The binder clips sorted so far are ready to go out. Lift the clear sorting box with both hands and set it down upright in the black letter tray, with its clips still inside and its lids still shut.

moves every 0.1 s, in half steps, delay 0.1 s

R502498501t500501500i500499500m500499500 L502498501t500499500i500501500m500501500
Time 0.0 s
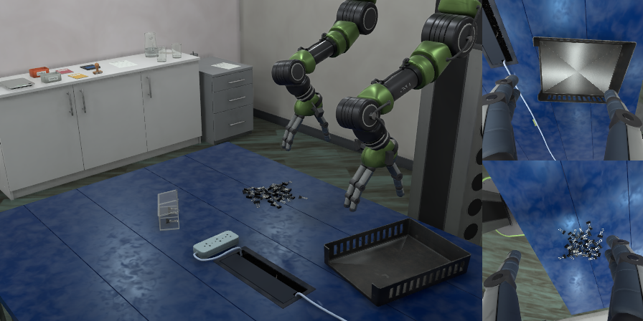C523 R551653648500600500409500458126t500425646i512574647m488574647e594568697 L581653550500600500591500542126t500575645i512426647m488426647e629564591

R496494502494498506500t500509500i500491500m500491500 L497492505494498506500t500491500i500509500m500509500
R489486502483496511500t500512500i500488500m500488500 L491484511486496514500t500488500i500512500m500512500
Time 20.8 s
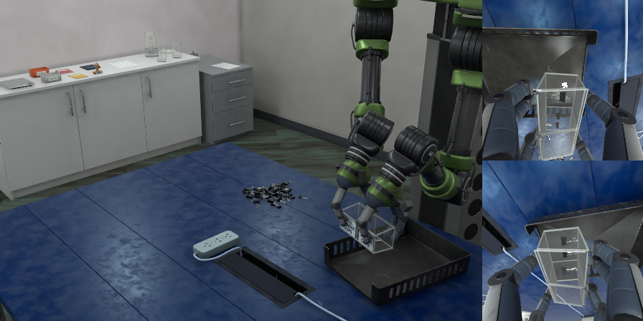C523 R575674562507598481592501540052t500466645i512535647m488535647e600652658 L585674539496600499408496460052t500532645i512463646m488464647e646669600

R583580502501488498500 L590580505501490498500
R551598503 L556598506500494500500
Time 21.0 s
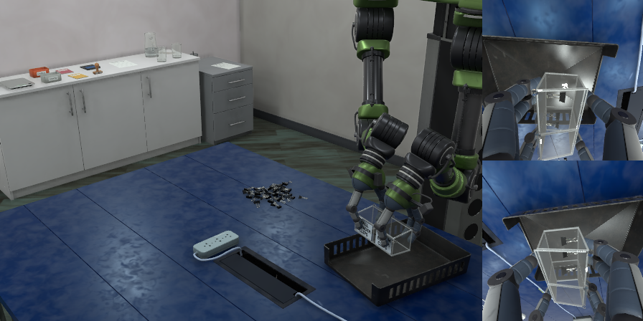C523 R584677562507598482590502544052t500466645i512535647m488535647e604653659 L595677539496600499410496457052t500532645i512463646m488464647e652670605

R528598504 L531598504
R512578503 L514580504
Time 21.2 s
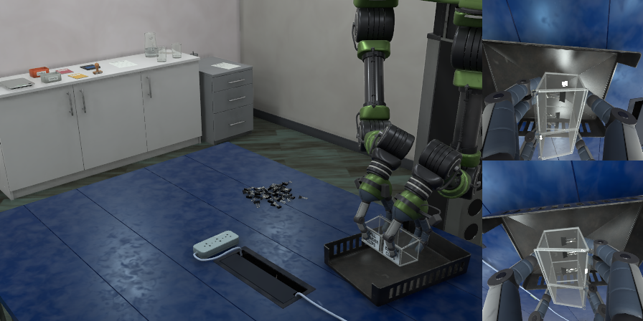C523 R588685562508598482589501545052t500466645i512535647m488535647e606655662 L599685539496600500411496455052t500532645i512463646m488464647e656671611

R505560503 L506560502
R502542501 L502542501
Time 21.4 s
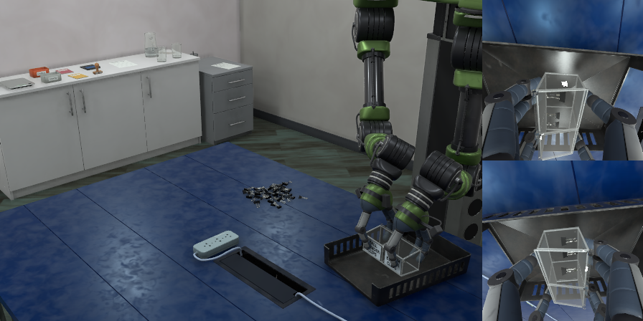C523 R589693562508598482589501546052t500466645i512535647m488535647e607657664 L600692540496600500411496455052t500532645i512463646m488464647e659671616

R502530501 L502530501
R501518503 L501518503
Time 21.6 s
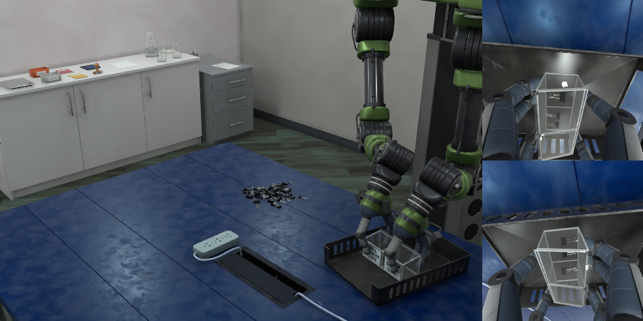C523 R589695562508598482589501546052t500466645i512535647m488535647e607657664 L600695539496600500411496455052t500532645i512463646m488464647e660670617

hold
hold
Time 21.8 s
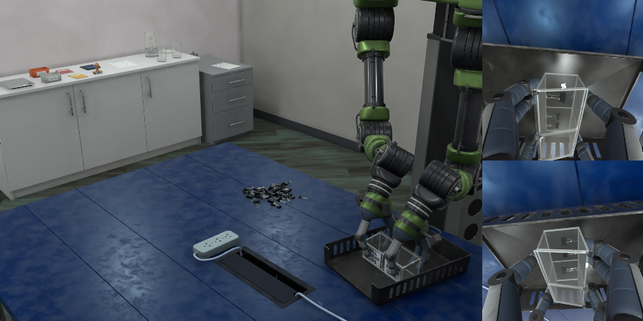C523 R589696562508598482589501546052t500466645i512535646m488535646e607657665 L600696539496600499411496455052t500533645i512463646m488464647e660670617

hold
R501504503t500510498i500491498m500491498 Lt500490498i500509499m500510498
R501502503501500503500t500503500i500497500m500497500 L501500503t500497500i500503500m500504500
Rt500499500i500501500m500501500 Lt500501500i500499500m500499500
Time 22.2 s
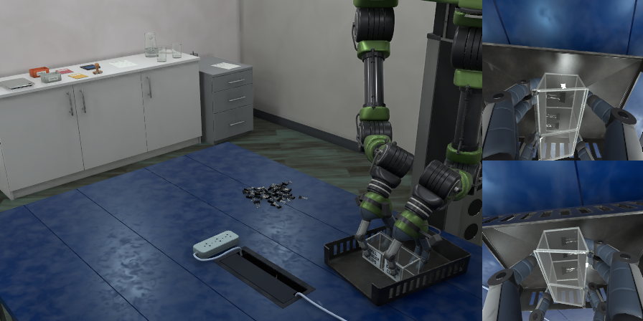C523 R589696562509598482589501546052t500466645i512535646m488535646e607657665 L600696539496600499411496455052t500533645i512463646m488464647e660670617

R501498503t500498500i500502500m500502500 L499496502t500502500i500498500m500498500
R499484504500500500500t500497500i500504500m500504500 L500484500t500503500i500497500m500497500
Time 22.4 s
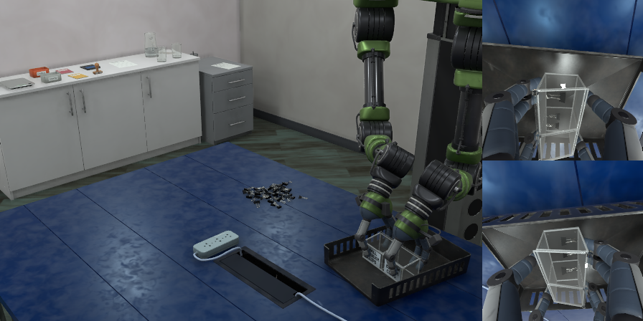C523 R589697562508598482589501545055t500464645i512536646m488536646e607657665 L600696539496600499411496455055t500534645i512462646m488463647e660670617

R499466504t500496500i500504500m500505500 L502466501t500504500i500496500m500496500
R498442506t500488500i500512500m500512500 L504442498t500514500i500488500m500489500
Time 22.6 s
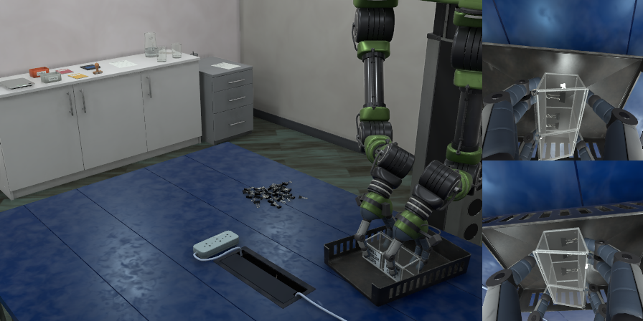C523 R589696562508598482589501546057t500463645i512537646m488537646e607657665 L600696539496600499411496455057t500535645i512461646m488461647e660671617

R498424511t500484500i500515500m500514500 L506424494t500518500i500485500m500485500
R493406517 L509406487i500489500m500489500
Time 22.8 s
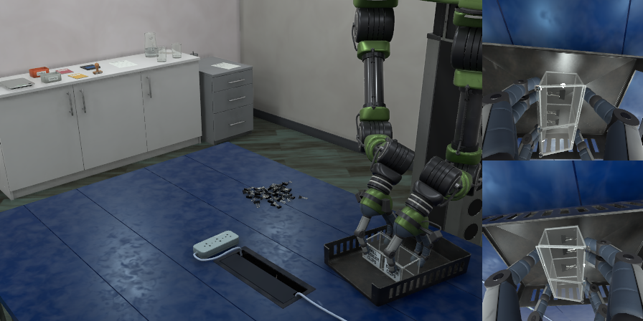C523 R589691562508598482589501545070t500456645i512543647m488544647e607657664 L600691539496600499411496455071t500543646i512455647m488456647e658671615

R489396524 L512398479i500495500
R485396533m500503500 L516396470
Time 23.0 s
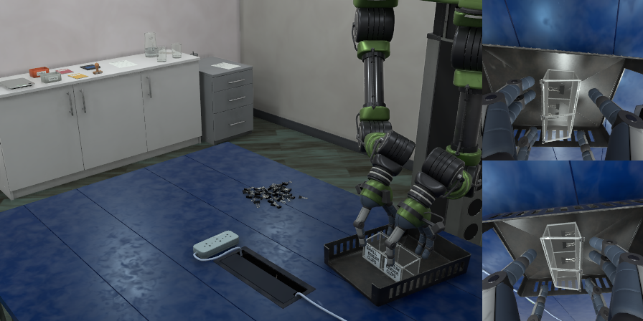C523 R589686563508598482589501545085t500449645i512550647m488550647e607656664 L601686538496600499411496455086t500551646i512448647m488449647e657671613

R481404540 L520404463
R481422543 L523420462
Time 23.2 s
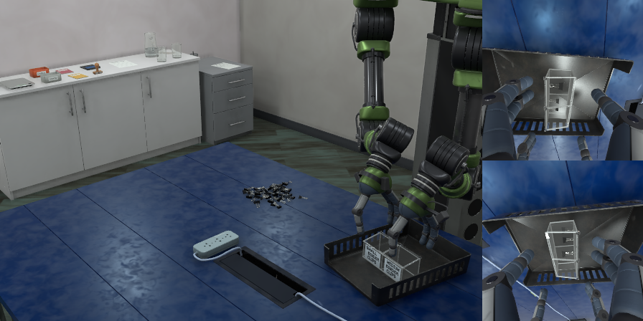C523 R587678565508598482589501545089t500446645i512553646m488552647e606656663 L602678536496600499411496455090t500554645i512447647m488448647e654670608

R483438539 L521438466
R489462527 L514460478
